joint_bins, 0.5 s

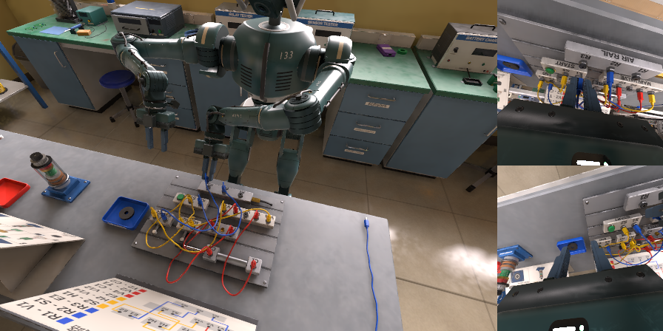R joints 88 82 -88 136 69 -76 56, 391 -302 171, 42 0 -91, -1 100 0, 40. L joints 91 -12 -112 98 51 -85 119, 409 -123 91, 65 0 -76, 0 100 0, 13. Torso joints 386. Base. Camera 860 141 710, -65 -17 -74, -27 96 1

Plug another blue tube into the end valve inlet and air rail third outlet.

130 141 131 130 143 123 115 94 128 127 125 125 128 131 129 1 129 128 128 128
